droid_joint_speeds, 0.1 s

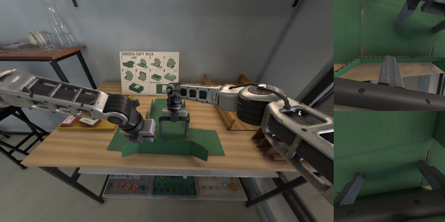R joints 84 4 -104 51 -69 90 -134, 469 -33 18, -38 1 -92, -2 -100 0, 110. L joints 105 37 -117 123 75 -52 82, 392 66 77, 24 -27 -93, -19 -95 23, 0. Torso joints 386. Base. Head 0 40. Camera 124 0 449, 77 0 -64, 0 -100 0

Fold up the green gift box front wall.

[-0.01, -0.02, -0.01, -0.03, -0.01, -0.01, -0.01, 0.00, 0.28, 0.22, -0.04, 0.54, 0.35, -0.50, 0.38, 1.00, 0.007, 0.000, 0.000, 0.00, 0.00, 0.00]
